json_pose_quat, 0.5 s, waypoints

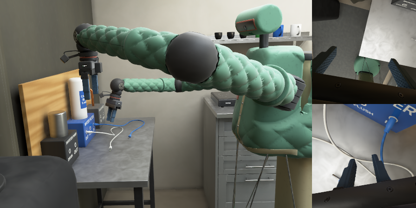R 838 -325 107, 24 19 -95, 64 -76 1, 34. L 785 244 361, 0 0 -100, 0 -100 0, 110. Base. Camera 521 1230 523, 2 -98 -21, -100 -2 -4
{"right": {"position": [0.838, -0.325, 0.107], "rotation": [0.050, -0.927, -0.340, -0.148], "gripper": 0.034}, "left": {"position": [0.785, 0.244, 0.361], "rotation": [0.001, -1.000, 0.000, 0.001], "gripper": 0.110}, "base": [0.000, 0.000, 0.000]}

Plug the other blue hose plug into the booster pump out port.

{"right": {"position": [0.766, -0.315, 0.091], "rotation": [0.095, -0.780, -0.606, -0.126]}, "left": {"position": [0.784, 0.244, 0.362]}}
